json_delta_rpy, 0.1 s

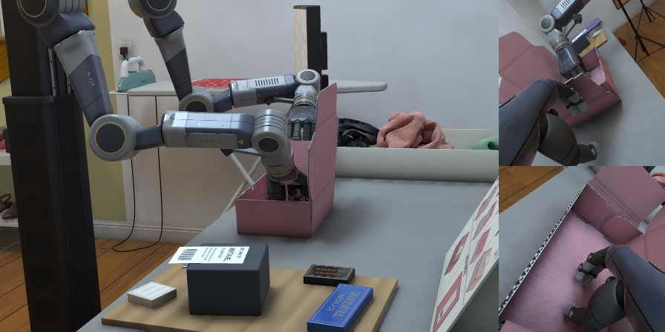R 484 -34 777, 0 0 -100, -2 100 0, 35, tips 16 21 124, 24 70 125, 6 71 125, -10 40 63, -21 39 57. L 433 231 853, 6 -34 -94, -15 92 -35, 48, tips 15 -15 124, 23 -78 125, 7 -78 125, -10 -41 66, -21 -39 60. Base. Camera 954 -1438 1225, -35 91 -22, 94 35 -4

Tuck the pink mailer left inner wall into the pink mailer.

{"left": {"position": {"x": 1.0, "y": -15.5, "z": 4.5}, "rotation": {"roll": -0.4, "pitch": -0.1, "yaw": 0.0}, "grip": 0.49}}
